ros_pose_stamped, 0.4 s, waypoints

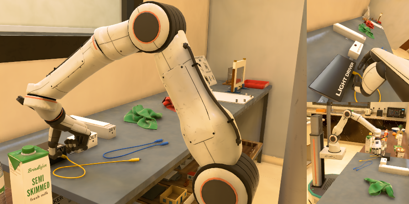R 649 -188 30, 22 -3 -98, -16 -99 0, 10, tips 25 44 154, 25 89 157, 9 62 105, -14 56 92, -30 56 84. Base. Camera -10 569 456, 38 -90 -23, -92 -39 2
pose: {position: {x: 0.6493, y: -0.1876, z: 0.0295}, orientation: {x: 0.991, y: -0.077, z: 0.111, w: 0.009}}
gripper: {position: 0.0096}
thumb: {thumb_x: 0.0248, thumb_y: 0.0445, thumb_z: 0.1544}
index: {index_x: 0.0251, index_y: 0.0890, index_z: 0.1567}
middle: {middle_x: 0.0088, middle_y: 0.0618, middle_z: 0.1046}
ring: {ring_x: -0.0142, ring_y: 0.0561, ring_z: 0.0917}
little: {little_x: -0.0304, little_y: 0.0555, little_z: 0.0840}
base: {forward: 0.0000, left: 0.0000, turn_left: 0.000}

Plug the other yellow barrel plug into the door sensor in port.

pose: {position: {x: 0.6217, y: -0.1994, z: 0.0695}, orientation: {x: 0.976, y: -0.187, z: 0.107, w: 0.019}}
gripper: {position: 0.0089}
thumb: {thumb_x: 0.0248, thumb_y: 0.0446, thumb_z: 0.1544}
index: {index_x: 0.0251, index_y: 0.0887, index_z: 0.1566}
middle: {middle_x: 0.0086, middle_y: 0.0620, middle_z: 0.1051}
ring: {ring_x: -0.0142, ring_y: 0.0572, ring_z: 0.0932}
little: {little_x: -0.0301, little_y: 0.0555, little_z: 0.0845}
base: {forward: 0.0008, left: 0.0004, turn_left: 0.000}
